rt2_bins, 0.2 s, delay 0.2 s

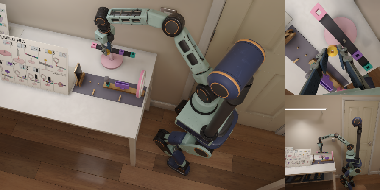R 642 63 155, 0 1 -100, -4 -100 -1, 27. Base. Camera -65 740 1511, 25 -37 -89, -81 -59 2

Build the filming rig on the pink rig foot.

0 129 123 120 127 128 130 229 128 128 128
